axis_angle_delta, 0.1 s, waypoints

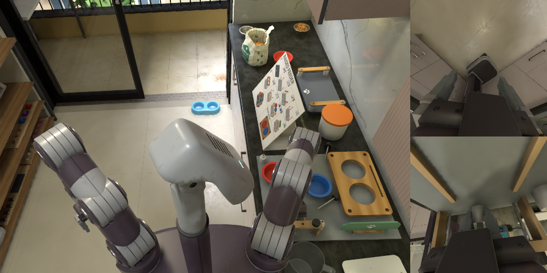R 232 -341 33, -61 2 -80, -2 -100 0, 27. L 240 369 207, 0 0 -100, 64 -77 0, 94. Base. Camera -285 -31 1260, 64 1 -77, -3 -100 -4

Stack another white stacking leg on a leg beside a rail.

right position: 1.9 0.0 0.5; rotation: -0.93 0.16 0.34 0.4; gripper: 0.0
left position: 0.0 0.0 0.0
base: -0.1 0.0 0.0
